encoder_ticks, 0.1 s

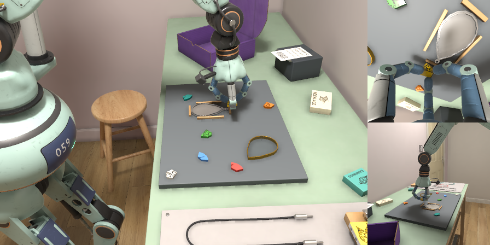R joints -25 41 97 -7 29 -71, 483 239 50, 10 4 -99, -21 98 2, 22, tips 0 -20 132, 16 9 133, -17 9 133. Torso joints 291. Base. Camera 559 -568 570, -22 78 -59, 97 23 -6
1758,2520,3157,1972,2378,1239,22,0,-20,132,16,9,133,-17,9,133,291,0,0,2048

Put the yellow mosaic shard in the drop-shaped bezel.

1745,2498,3214,1968,2341,1034,7,0,-17,130,10,6,130,-10,6,129,291,0,0,2048
